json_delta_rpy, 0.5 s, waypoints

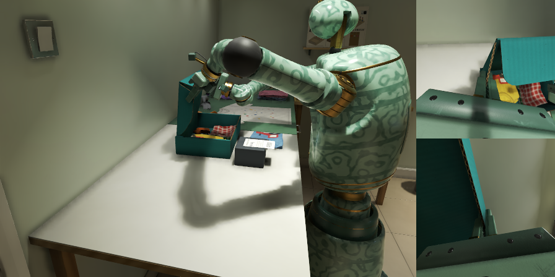R 651 14 1069, 93 18 33, -33 -5 94, 2. L 593 195 1020, 65 -5 -76, -10 -99 -3, 2. Base. Camera 91 1106 1266, 40 -84 -37, -91 -42 0

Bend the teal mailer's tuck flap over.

{"right": {"position": {"x": 2.1, "y": 3.1, "z": -7.7}, "rotation": {"roll": 1.5, "pitch": -14.7, "yaw": 0.0}, "grip": 0.00}, "left": {"position": {"x": 0.2, "y": -0.8, "z": 0.9}, "rotation": {"roll": -0.1, "pitch": 0.1, "yaw": -0.9}, "grip": 0.00}, "base": {"forward": 0.0, "left": -0.4, "turn_left": 0.0}}
